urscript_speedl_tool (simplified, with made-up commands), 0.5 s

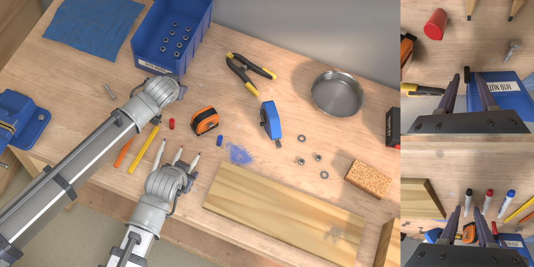R 26 1138 439, 25 84 48, -89 0 46, 31. L -8 1129 694, 17 81 56, -96 0 29, 37. Camera 1162, 5 90 44, 100 -5 0

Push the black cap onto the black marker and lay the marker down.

right: speedl(in_tool([0.008, 0.001, 0.013, 0.00, 0.13, 0.00]), a=5)
right: rq_move(155)
left: speedl(in_tool([0.004, -0.001, 0.019, 0.00, 0.12, 0.00]), a=5)
left: rq_move(138)
